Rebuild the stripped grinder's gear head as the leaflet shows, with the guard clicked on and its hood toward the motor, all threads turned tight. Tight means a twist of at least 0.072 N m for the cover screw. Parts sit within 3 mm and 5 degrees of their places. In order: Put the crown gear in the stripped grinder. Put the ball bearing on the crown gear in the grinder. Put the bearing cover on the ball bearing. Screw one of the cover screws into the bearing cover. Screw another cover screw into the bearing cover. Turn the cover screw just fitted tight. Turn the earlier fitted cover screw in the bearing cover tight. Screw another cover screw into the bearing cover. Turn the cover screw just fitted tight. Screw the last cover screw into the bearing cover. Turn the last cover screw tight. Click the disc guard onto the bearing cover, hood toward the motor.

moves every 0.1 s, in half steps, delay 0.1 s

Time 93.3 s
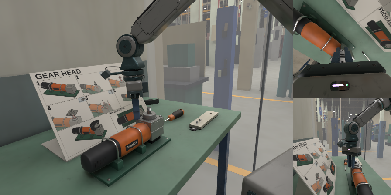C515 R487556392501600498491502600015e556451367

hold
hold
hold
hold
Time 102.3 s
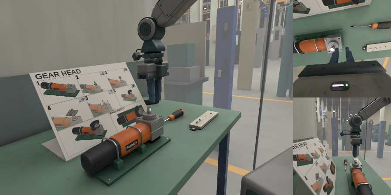C515 R506545400500600500570500572021e568441358

R590542539500524500505
R590544539500524500500
R590544539502522499503
R587544538502522499500
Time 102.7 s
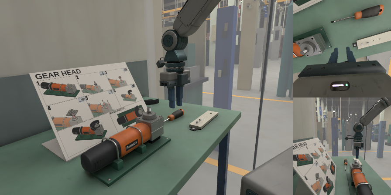C515 R525554409499600500581501559026e573440361

R581544534499522498500
R568542529499518498500
R552536523500514500500
R530530513500508500500
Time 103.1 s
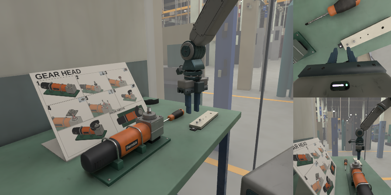C515 R541563416500600500589500546029e576441366

R511522506500504500500
R502512499
hold
hold
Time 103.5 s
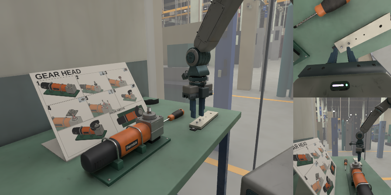C515 R545568418500600500591500542029e576443369

hold
hold
R500510500500500500494
R500518500500502500490
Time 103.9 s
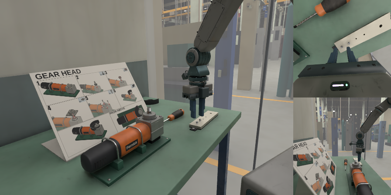C515 R545568418500600500591500542027e576443369

R499524498
R499524498
R499520498
R500512500
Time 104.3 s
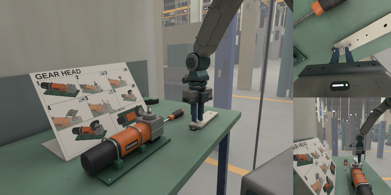C515 R545573418500600500591500541019e574444372

hold
hold
R500500500500500500481
hold
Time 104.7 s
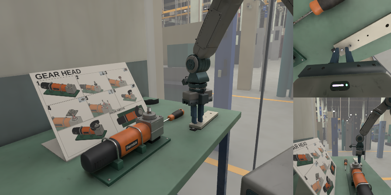C515 R545574418500600500591500541017e573445372

hold
hold
hold
hold
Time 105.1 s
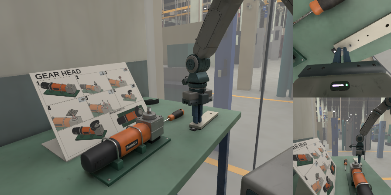C515 R545574418500600500591500541007e573445372

R500490500
R500476500
R500452500
R495434498
R479430492
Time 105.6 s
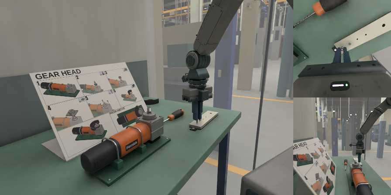C515 R545569418500600500591500541007e575443369

R459434486
R435446481
R419460475
R408472471
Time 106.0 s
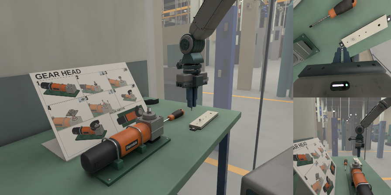C515 R537555415500600500591500541007e577439362

R406478470
R406482470
R406482470
R410484470
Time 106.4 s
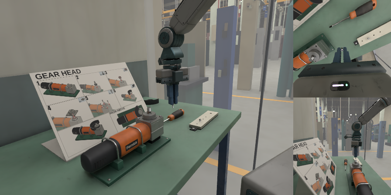C515 R518549409500600500591500541007e570441360

R418488473
R433496477
R449502483
R472510491502500499500
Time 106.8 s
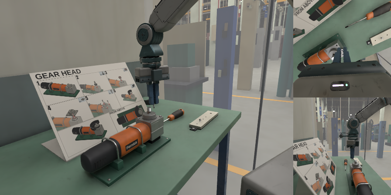C515 R500547403500600500591500541007e562444359

R490514498
hold
hold
hold
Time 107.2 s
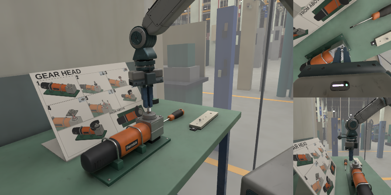C515 R497549402501600500591499541007e559446359

R500500500
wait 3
R500502500
R501506502
R500510500
